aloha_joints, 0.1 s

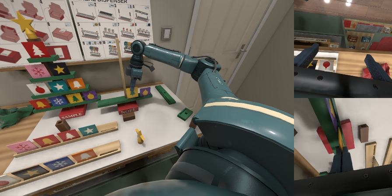R joints 97 63 -84 89 103 -91 -36, 497 -331 157, 9 24 -97, -90 43 2, 1. L joints 73 84 -54 136 91 -95 21, 342 314 145, 25 -1 -97, 49 86 12, 110. Torso joints 295. Base. Head -44 36. Camera 92 -60 439, 58 -56 -59, -69 -72 0
[1.270, 1.466, -0.939, 2.376, 1.594, -1.657, 0.366, 1.00, 1.700, 1.097, -1.472, 1.561, 1.798, -1.590, -0.632, 0.01, 0.295, 0.000, 0.000, 0.000, -0.765, 0.631]

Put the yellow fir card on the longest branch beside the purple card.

[1.270, 1.466, -0.939, 2.376, 1.594, -1.657, 0.366, 1.00, 1.694, 1.107, -1.469, 1.574, 1.792, -1.572, -0.634, 0.00, 0.295, 0.000, 0.000, 0.000, -0.765, 0.631]
